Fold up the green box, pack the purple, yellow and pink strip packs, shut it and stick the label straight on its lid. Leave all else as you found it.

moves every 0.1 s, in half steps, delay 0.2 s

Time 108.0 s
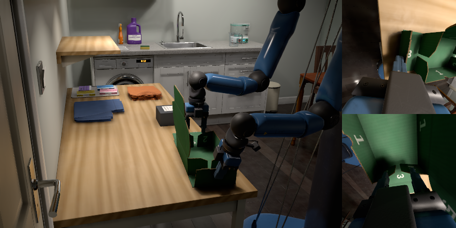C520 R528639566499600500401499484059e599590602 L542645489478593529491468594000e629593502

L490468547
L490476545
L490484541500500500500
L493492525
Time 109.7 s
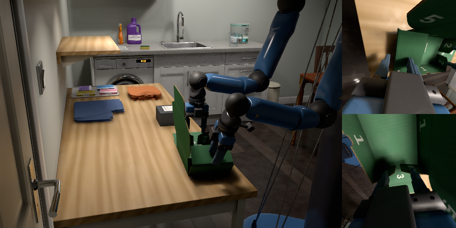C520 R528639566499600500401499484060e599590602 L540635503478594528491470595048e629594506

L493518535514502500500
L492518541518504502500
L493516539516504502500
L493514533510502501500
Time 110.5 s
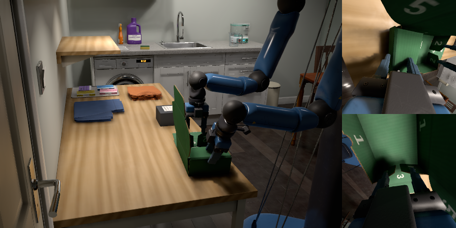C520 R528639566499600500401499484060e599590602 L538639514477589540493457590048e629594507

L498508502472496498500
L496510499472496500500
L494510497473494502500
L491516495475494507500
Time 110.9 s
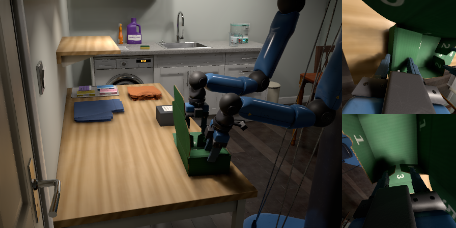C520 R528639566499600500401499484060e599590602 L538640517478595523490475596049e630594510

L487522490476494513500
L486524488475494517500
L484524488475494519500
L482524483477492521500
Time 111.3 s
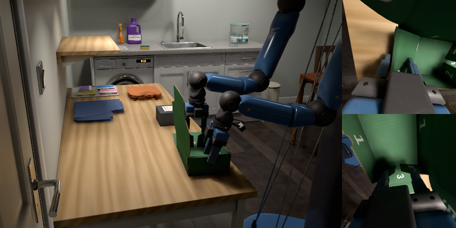C520 R528639566499600500401499484060e599590602 L537643516473596504486492599049e632594512

L479524477477490523500
L479524475476490525500
L481520479479492523500
L488512486488494514500
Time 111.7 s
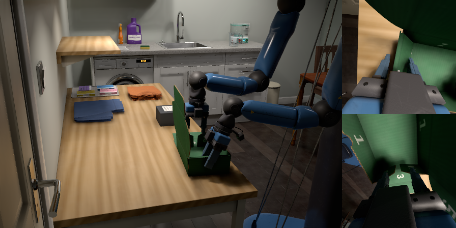C520 R528639566499600500401499484060e599590602 L534648512459590485480508598049e637595513

hold
hold
hold
L497508492496500499495
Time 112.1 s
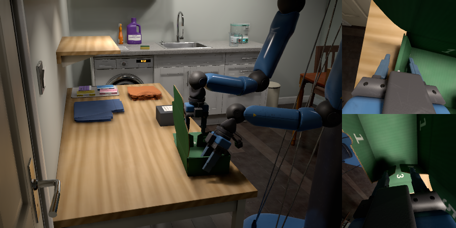C520 R528639567499600499401499485059e599590602 L532649511449583475476514596049e640596513

hold
hold
L497508492498498498500
hold
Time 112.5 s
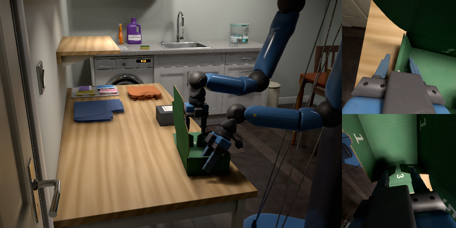C520 R528639567499600499401499485059e599590602 L532649511449582475476514596049e640596513

L497506492498498498495
hold
L497506492498500498495
hold
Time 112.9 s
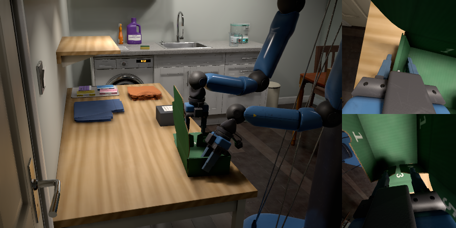C520 R528639567499600500401499485059e599590602 L532650511449582475476514596041e640596513

L499506492496498497495
hold
L499506492496498497495
hold
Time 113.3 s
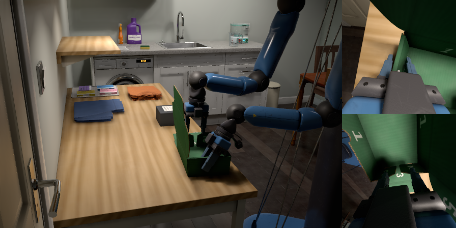C520 R528639567499600500401499485060e599590602 L532650511449582476476513596036e640596513

L499506492496498497495
hold
L499506494496498497495
hold
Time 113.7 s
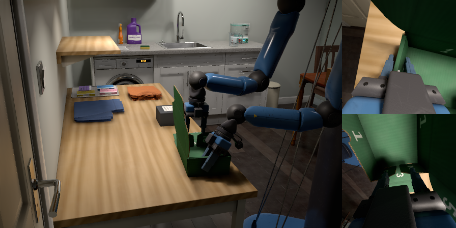C520 R528639567499600500401499485060e599590602 L532650510448582476476513596031e640596513

L499508496495498495495
hold
L499508496497498495495
L499512496497498495504
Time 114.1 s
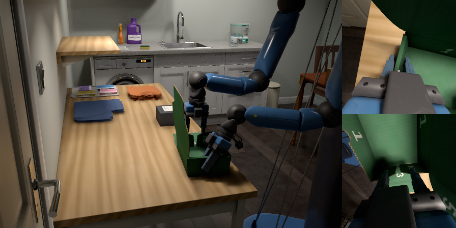C520 R528639567499600500401499485060e599590602 L532650510448582476476513596028e641596513

L498520498497498495504
L498530498
L498538498497496495504
L498546498
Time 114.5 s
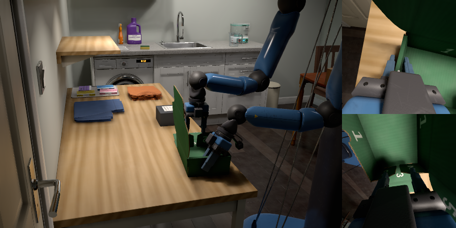C520 R528639567499600500401499484060e599590602 L532649510448582477477513596025e641596513

L500552498
L500554498493494495504
L498544500492494497504
hold
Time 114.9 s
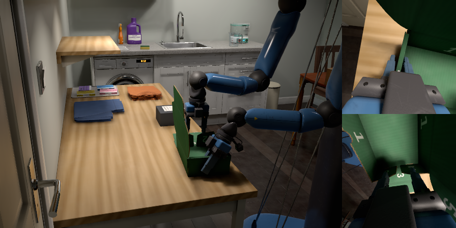C520 R529639566499600500401499484060e599590602 L532652509448583478478511597023e640596512

L498538500
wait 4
L498542500
L498544500
L498546500
hold
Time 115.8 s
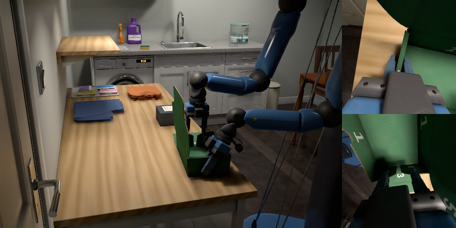C520 R529639566499600500401499484060e599590602 L532653509449583478478512597023e639596513

R492506501500500498500 L492506501500500498500
hold
L490504501495500503504
L498504500
hold
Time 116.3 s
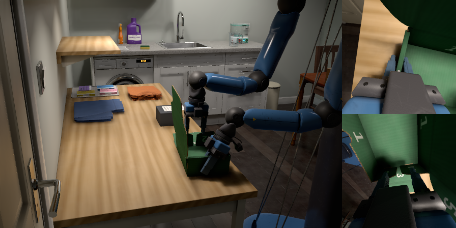C520 R528639567499600500401499485060e599590602 L531653510451585481479510597021e639596513

hold
L498504498495498503504
hold
L500504500495498503504
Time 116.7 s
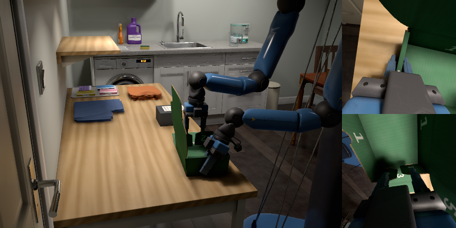C520 R527639566498600500401498484060e599590602 L531653510451585480479510597020e639596513

L500504500495498503510
L499506496492494503505
L501508492485490506500
L501514490485488508500
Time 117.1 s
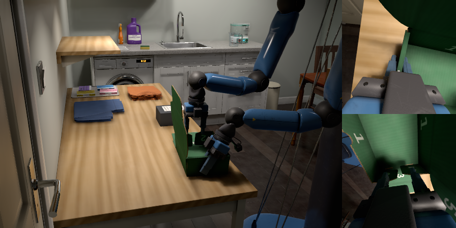C520 R528639566499600500401499484060e599590602 L531653510450585481479510597018e639596512

L499524490
L499532494
L501538494
L501540494494494501500
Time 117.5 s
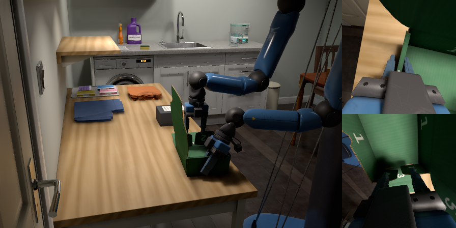C520 R528639566498600500401498484061e599590602 L531653509449583475476514596024e639596513

hold
hold
hold
L499534494
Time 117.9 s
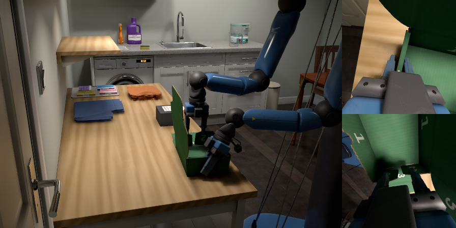C520 R528639566498600500401498484060e599590602 L531654509450583475476514596024e638595513

L499528494
L499522494
L499514494
L499512496
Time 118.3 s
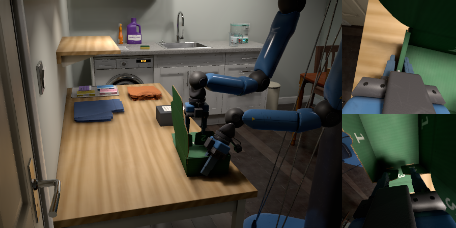C520 R528639566499600500401499484060e599590602 L531654509450583475476515596024e638596513

L499512496
hold
hold
R496496499500500500460 L499516496
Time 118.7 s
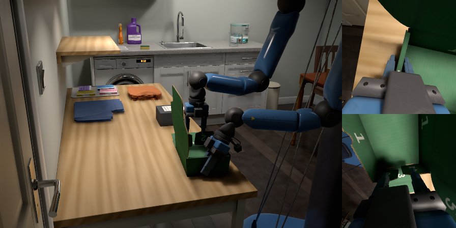C520 R528639567499600500401499484060e599590602 L531653509451583474476515596024e638596513

R496484501500502500460
R494476513500512498460
R492474529500526498500
R489488553500546500500
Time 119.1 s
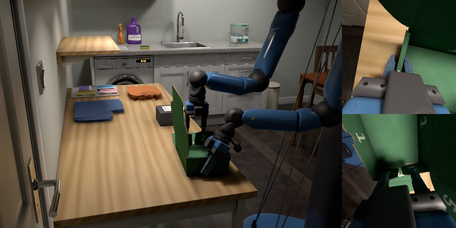C520 R528637567499600500401499486060e599590602 L531653509450583474476515596024e638596513

R488506575500564500460
R486516587500574500465
R485520593500578500500
R487522595500580498500
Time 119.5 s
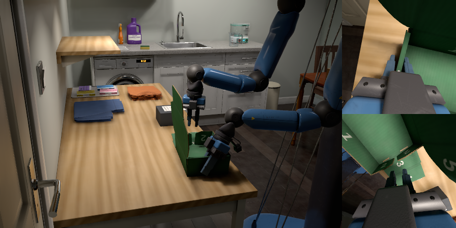C520 R526635580499600500403499525020e600591606 L531653509450583474475515596024e638596513

R488524591500580498500
R489534579500576500500
R491546569500572500500
R493558554500566498500
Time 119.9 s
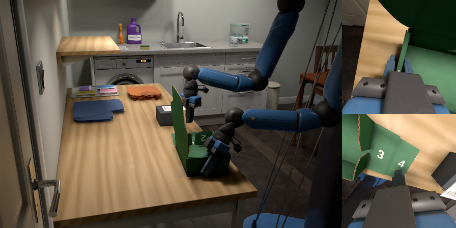C520 R524640601500600500434500576000e601592612 L531653509450583474475515596024e639596513

R495564538500556498500
R495552524502540500500
R496534514502526500500
R497518506500514500500
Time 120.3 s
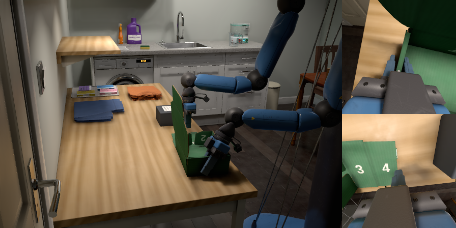C520 R523653611501600499475501597000e602592615 L531653509450583474475515596024e639596513

hold
R498502500
hold
hold
hold
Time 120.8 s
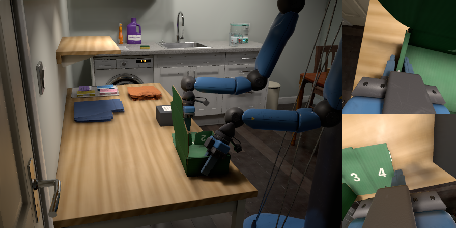C520 R523656613500600499484501599000e602592616 L531653509450583474475515596024e639596513

R496502499
hold
R496502497
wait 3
R496506501502500500500
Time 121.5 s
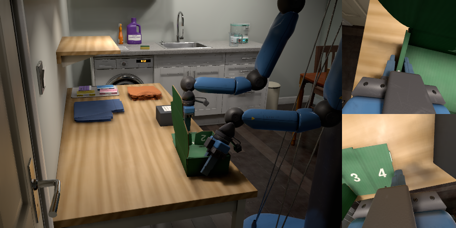C520 R522656613500600500484501599000e601592616 L531653509450583474475515596024e639596513

R494512501502496500500
R494514499500488500500
R495510495500484500500
R497506492500488500500
R500504488
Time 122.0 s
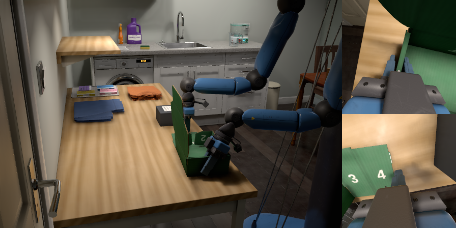C520 R522658613500600500480500598000e601592616 L531653509450583474475515596024e639596513

R499504490
R499504492500500500500
R499498492497500504500
R499492492497500510500
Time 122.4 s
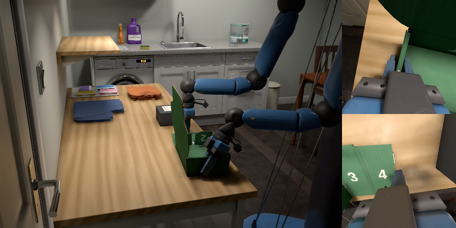C520 R522658612500600501475499597000e601592615 L531653509450583474475516596024e638596513

R499486492493500519500
R501480490490500529500
R504472486488508531500
R504468482485516524500
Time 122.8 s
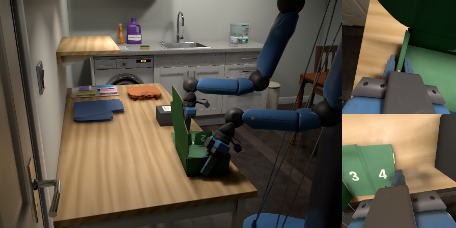C520 R521656611491600499475499597000e606593616 L531653509450583474475516596024e639596513

R505466476480518511500
R506466471478514501500
R505466460474504496500
R507472452473494492500
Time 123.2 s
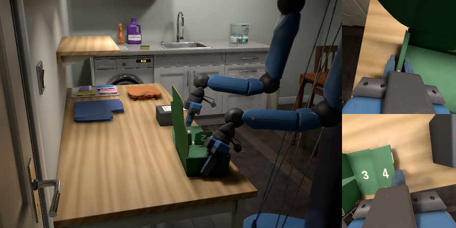C520 R522649609473596491485505599000e617596616 L531653509450583474475516596024e638596513

R507498452477488489500
R504526456484486488500
R501534462489488490500
R502528468491490491500
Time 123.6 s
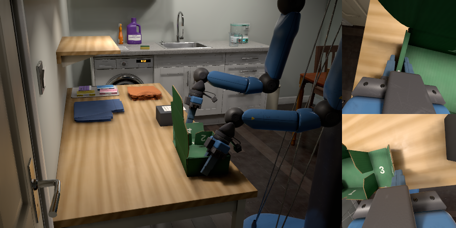C520 R524644601479594474483522596000e615595617 L531653509450583474475516596024e638596513

R506512471493492489500
R506492469495496491500
R505476466
R503460462
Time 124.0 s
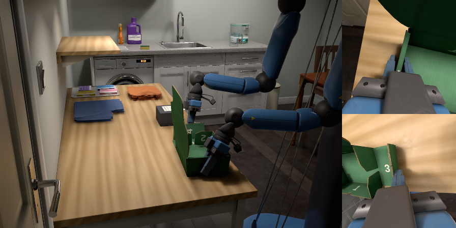C520 R524646594487593466478530593000e611595616 L531653509450583474475516596024e638595513

R504462458
R504468454502500498500
R504476454
R504484458
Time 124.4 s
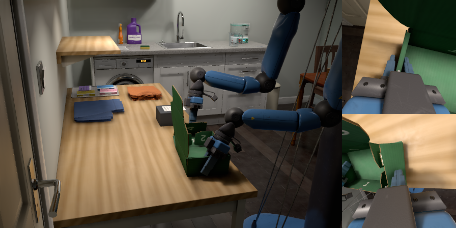C520 R526639586488593466478531593000e611595615 L531653509450583473475516596024e638596513

R502492474
hold
R498502498500500500500
hold
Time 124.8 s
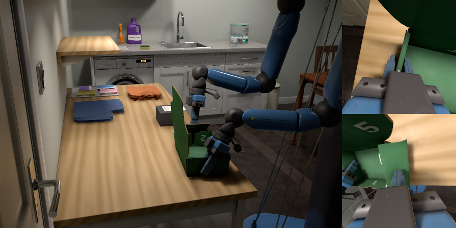C520 R527635579489594467479530593000e611594613 L531653509450583473475516596024e638596513

R498504498500500500540
R498504498500500500540
R498502500500500500540
R498502500500500500540
R498502498500500498532
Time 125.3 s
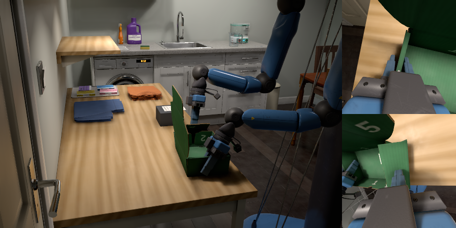C520 R527635578488594467479530593001e611594613 L531653509450583473475516596024e638596513

hold
hold
hold
R498504498498500500500
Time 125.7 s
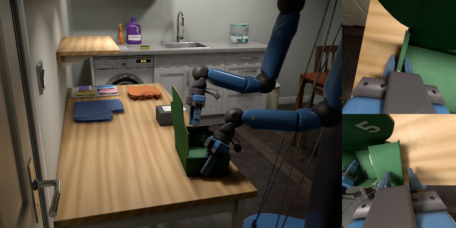C520 R527635578489594467479530593048e611594613 L531653509450583473475516596024e639596513

R496512485492498499500
R496518471486498498500
R497518463484498498500
R499516462484498498500
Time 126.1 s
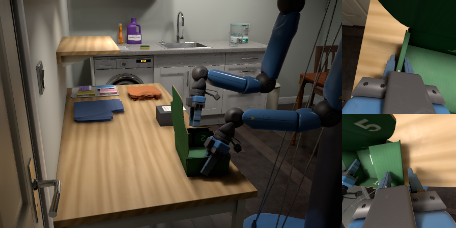C520 R528637576490592463478534591048e611594613 L531653509450583473475516596024e638596513

R499514464490498499500
R500512470498500500500
R500508474510502501500
R501506478522504503500
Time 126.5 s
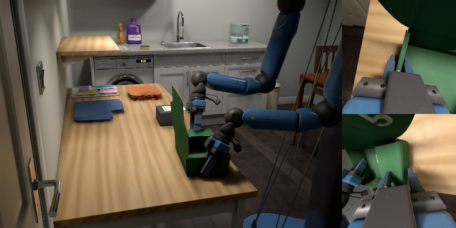C520 R528639569492589455477543588048e610594613 L531653509450583473475516595024e638596513

R500508488527506506500
R499510496527506508500
R496510499525506509500
R494512501525506509500
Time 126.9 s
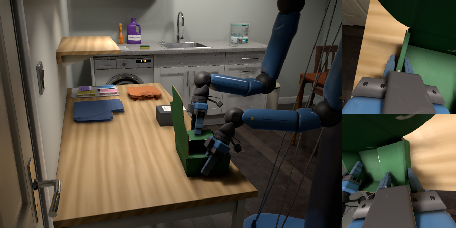C520 R529640565487594469479528594048e610594610 L531653509450583473475516595024e638596513

R490518503522506515500
R485522504519506521500
R483526508517506523500
R481524507515506524500
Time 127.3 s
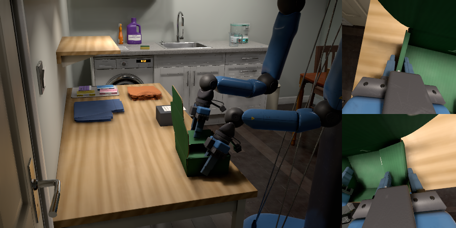C520 R528643566476596487482509598048e612594608 L531653509450583473475516595024e638596513

R478524511515508526500
R476524515516510528500
R474522517516510530500
R476520515512508528500
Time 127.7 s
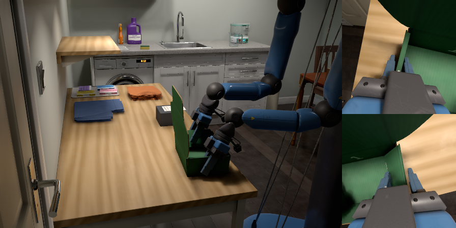C520 R524647568458591499487494599048e616595609 L531653509450583473475516595024e638596513

R485514510508504517500
hold
hold
hold
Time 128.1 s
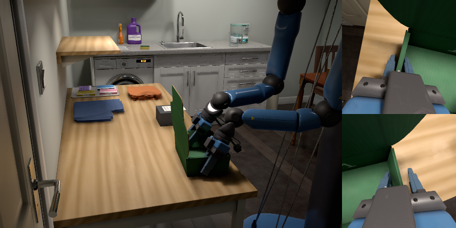C520 R521650570444582508493486599048e619596610 L531653509450583473475516595024e638596513

R495504503500500500495
hold
hold
R495504503502502498495
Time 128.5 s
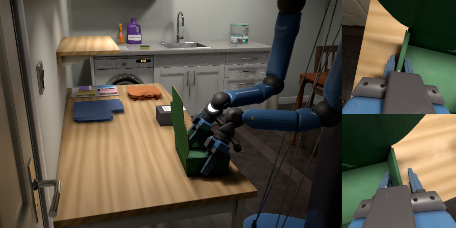C520 R520650570444582507492486599048e619596610 L531653509450583473475516595024e638596513

R495502503502502498495
hold
R495500505502500500495
hold
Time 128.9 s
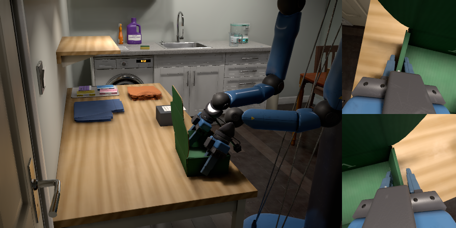C520 R520651570444582508493486599040e619596610 L531653509450583473475516595024e638596513

R497500506502502500495
hold
R497500506502500498495
hold
